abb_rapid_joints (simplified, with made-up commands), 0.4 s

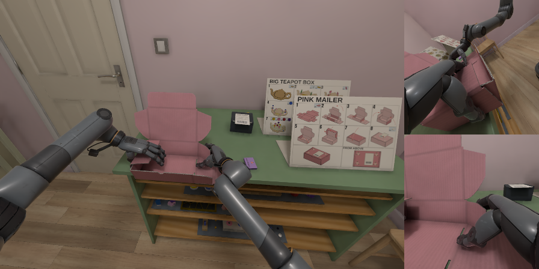R joints 19 13 -28 94 1 -36 68, 677 -19 825, 40 64 -66, 92 -24 32, 66, tips 25 10 125, 28 93 125, 6 90 124, -16 85 121. L joints 54 50 -38 66 117 -83 -76, 629 204 839, -1 -26 -97, 5 96 -26, 96, tips 15 5 122, 30 -112 120, 6 -108 123, -19 -113 116. Torso joints 548. Base. Camera 135 -3 1321, 82 -2 -57, -3 -100 0
T_ROB_R: MoveAbsJ [19.4,12.8,-28.3,94.4,0.7,-36.1,67.6], v10, fine, tool0;
T_ROB_R: g_MoveTo 65.5;
T_ROB_R: Set_thumb [24.7,9.6,124.5];
T_ROB_R: Set_index [27.8,92.7,124.7];
T_ROB_R: Set_middle [5.6,90.5,124.5];
T_ROB_R: Set_ring [-16.0,85.4,121.3];
T_ROB_L: MoveAbsJ [53.8,49.9,-37.6,65.7,116.5,-83.0,-75.8], v10, fine, tool0;
T_ROB_L: g_MoveTo 96.0;
T_ROB_L: Set_thumb [14.5,5.0,122.3];
T_ROB_L: Set_index [29.7,-111.8,119.7];
T_ROB_L: Set_middle [5.6,-108.5,123.3];
T_ROB_L: Set_ring [-18.6,-113.1,116.2];
Set_torso [547.7];
Set_base [0.0,0.0,0.0];

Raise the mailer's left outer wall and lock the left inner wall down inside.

T_ROB_R: MoveAbsJ [19.1,11.3,-28.3,91.6,-2.0,-34.4,67.7], v30, fine, tool0;
T_ROB_R: g_MoveTo 72.8;
T_ROB_R: Set_thumb [16.9,1.3,123.6];
T_ROB_R: Set_index [27.9,91.8,124.5];
T_ROB_R: Set_middle [5.6,90.3,124.5];
T_ROB_R: Set_ring [-16.2,85.2,121.3];
T_ROB_L: MoveAbsJ [54.3,49.2,-37.7,64.4,116.4,-83.3,-76.2], v20, fine, tool0;
T_ROB_L: g_MoveTo 95.8;
T_ROB_L: Set_thumb [14.7,3.3,122.5];
T_ROB_L: Set_index [31.2,-123.0,113.8];
T_ROB_L: Set_middle [5.6,-123.2,119.1];
T_ROB_L: Set_ring [-19.0,-120.8,114.4];
